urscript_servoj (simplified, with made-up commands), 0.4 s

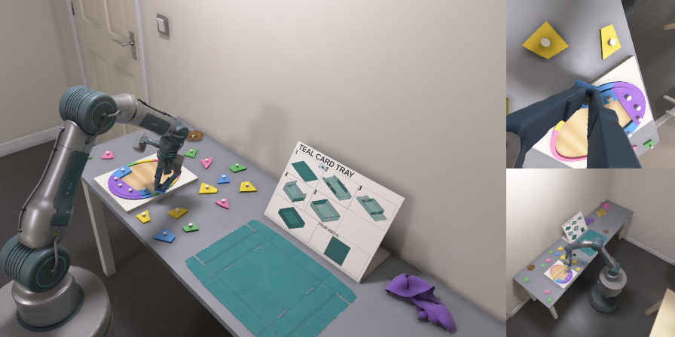R joints 7 31 98 18 59 -36, 566 -4 827, -9 27 -96, -30 91 29, 11. Torso joints 21. Base. Camera -430 -756 1768, 76 29 -57, 39 -92 5
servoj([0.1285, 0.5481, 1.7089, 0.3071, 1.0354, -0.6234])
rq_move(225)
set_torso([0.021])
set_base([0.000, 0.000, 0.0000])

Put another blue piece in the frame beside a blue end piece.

servoj([-0.0709, 0.6346, 1.5635, 0.1980, 1.1758, -0.9835])
rq_move(234)
set_base([0.000, 0.000, 0.0001])
